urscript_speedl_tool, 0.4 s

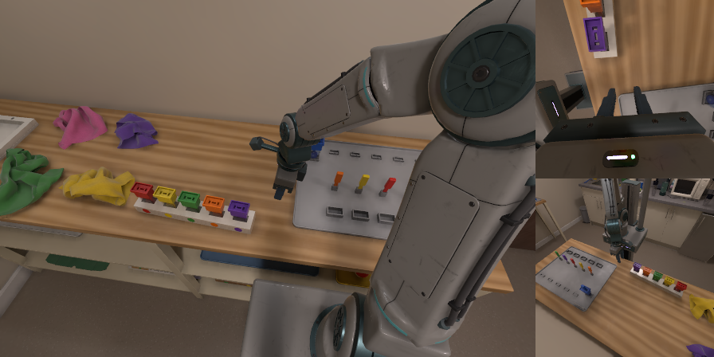R 33 564 397, -16 99 3, 20 0 98, 32. Base. Camera 1572, 0 79 61, 100 0 0

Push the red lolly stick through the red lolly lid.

speedl(in_tool([-0.205, 0.095, -0.055, 0.00, 0.01, -0.02]), a=5)
rq_move(181)
set_base([0.000, 0.000, 0.000])
